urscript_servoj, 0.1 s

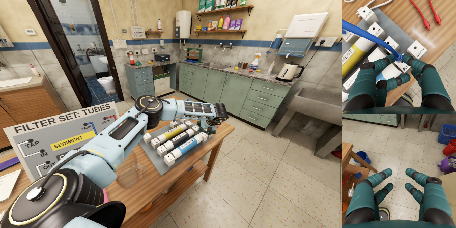R joints 47 62 -10 112 62 -96 114, 538 -380 311, 67 -1 -74, -1 -100 0, 26, tips 18 -21 131, 19 21 131, -19 21 131, -19 -20 131. L joints 95 21 -108 65 -108 76 -14, 658 206 99, 36 33 -87, 48 -87 -13, 8, tips 18 11 130, 19 -13 130, -19 16 115, -19 37 132. Torso joints 652. Base. Head 37 34. Camera 125 52 570, 66 50 -57, 60 -80 0
servoj([0.8156, 1.0865, -0.1741, 1.9464, 1.0838, -1.6757, 1.9867]) # right
rq_move(196) # right
set_thumb([0.018, -0.021, 0.131]) # right
set_index([0.019, 0.021, 0.131]) # right
set_middle([-0.019, 0.021, 0.131]) # right
set_ring([-0.019, -0.020, 0.131]) # right
servoj([1.6593, 0.3733, -1.8906, 1.1329, -1.8923, 1.3255, -0.2503]) # left
rq_move(237) # left
set_thumb([0.018, 0.011, 0.130]) # left
set_index([0.019, -0.013, 0.130]) # left
set_middle([-0.019, 0.016, 0.115]) # left
set_ring([-0.019, 0.037, 0.132]) # left
set_torso([0.652])
set_base([0.000, 0.000, 0.0000])
set_head([0.6443, 0.6009])

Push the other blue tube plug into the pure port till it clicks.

set_middle([-0.019, 0.020, 0.131]) # right
set_ring([-0.019, -0.021, 0.131]) # right
servoj([1.6568, 0.3779, -1.8954, 1.1484, -1.9052, 1.3158, -0.2308]) # left
rq_move(255) # left
set_thumb([0.018, -0.011, 0.118]) # left
set_index([0.019, 0.024, 0.104]) # left
set_base([0.000, 0.000, -0.0001])
set_head([0.6419, 0.6020])
